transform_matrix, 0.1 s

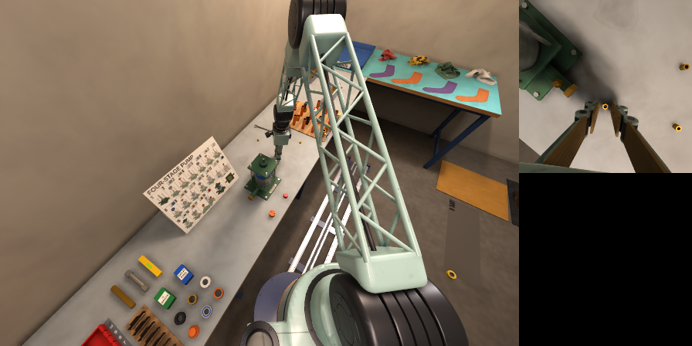R 838 61 827, 0 0 -100, 100 1 0, 29. Base. Head -2 55. Camera 53 207 1761, 58 -2 -82, -4 -100 0
matrix: -0.006 1.000 -0.003 0.838 1.000 0.006 0.002 0.061 0.002 -0.003 -1.000 0.827; gripper: 0.029
base: 0.000 0.000 0.000
head: -0.038 0.955

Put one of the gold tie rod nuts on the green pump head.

matrix: -0.006 1.000 -0.001 0.838 1.000 0.006 0.002 0.061 0.002 -0.001 -1.000 0.827; gripper: 0.000
